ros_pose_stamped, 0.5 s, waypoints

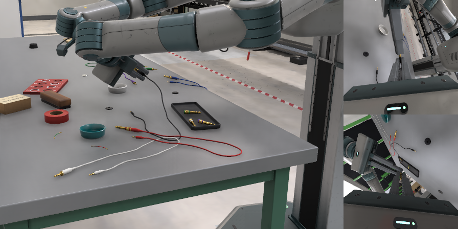R 616 135 116, -59 71 -38, -34 -64 -69, 9. L 598 170 105, -54 -71 -46, -59 -7 80, 7. Base. Camera 822 1342 387, -24 -92 -32, -97 25 1
right_pose: {position: {x: 0.6157, y: 0.1353, z: 0.1157}, orientation: {x: -0.829, y: 0.016, z: 0.365, w: 0.423}}
right_gripper: {position: 0.0087}
left_pose: {position: {x: 0.5978, y: 0.1698, z: 0.1045}, orientation: {x: 0.731, y: -0.444, z: -0.054, w: 0.516}}
left_gripper: {position: 0.0074}
base: {forward: 0.0000, left: 0.0000, turn_left: 0.000}

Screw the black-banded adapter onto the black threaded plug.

right_pose: {position: {x: 0.6152, y: 0.1351, z: 0.1153}, orientation: {x: -0.659, y: 0.498, z: 0.547, w: 0.134}}
right_gripper: {position: 0.0079}
left_pose: {position: {x: 0.5976, y: 0.1698, z: 0.1045}, orientation: {x: 0.731, y: -0.444, z: -0.055, w: 0.515}}
left_gripper: {position: 0.0004}
base: {forward: 0.0000, left: -0.0001, turn_left: 0.000}
